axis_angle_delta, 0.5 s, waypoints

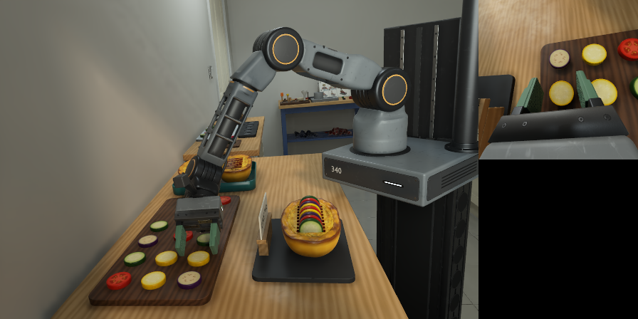R 639 -14 899, 52 66 -55, 78 -62 -1, 58. Base. Camera 902 586 1253, -52 -81 -27, -82 56 -10

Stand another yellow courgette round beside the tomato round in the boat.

position: 0.0 -0.2 -1.4; gripper: 5.4
base: 0.0 0.0 0.0
